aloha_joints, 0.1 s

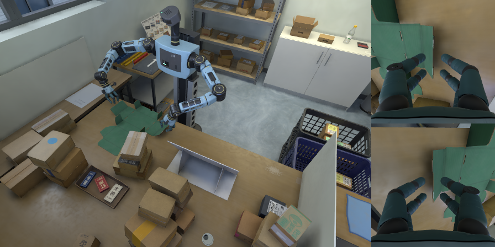R joints 60 69 -77 90 102 -68 -77, 464 -318 82, -1 38 -93, -3 93 38, 28, tips 19 -22 131, 19 22 131, -19 22 131, -19 -22 131. L joints 64 62 -83 103 91 -63 -52, 451 200 81, 1 -37 -93, -2 93 -37, 28, tips 18 22 131, 19 -22 131, -19 -22 131, -19 22 131. Torso joints 688. Base. Camera 1253 863 1186, -59 -37 -72, -55 83 3
[1.112, 1.074, -1.446, 1.806, 1.592, -1.091, -0.901, 0.25, 0.018, 0.022, 0.131, 0.019, -0.022, 0.131, -0.019, -0.022, 0.131, -0.019, 0.022, 0.131, 1.053, 1.207, -1.348, 1.578, 1.775, -1.192, -1.347, 0.25, 0.019, -0.022, 0.131, 0.019, 0.022, 0.131, -0.019, 0.022, 0.131, -0.019, -0.022, 0.131, 0.688, 0.000, 0.000, 0.000]

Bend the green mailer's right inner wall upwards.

[1.111, 1.073, -1.446, 1.804, 1.596, -1.092, -0.903, 0.25, 0.018, 0.023, 0.131, 0.019, -0.022, 0.131, -0.019, -0.021, 0.131, -0.019, 0.022, 0.131, 1.054, 1.207, -1.349, 1.579, 1.773, -1.193, -1.346, 0.25, 0.019, -0.022, 0.131, 0.019, 0.022, 0.132, -0.019, 0.022, 0.131, -0.019, -0.023, 0.131, 0.688, 0.000, 0.000, 0.000]
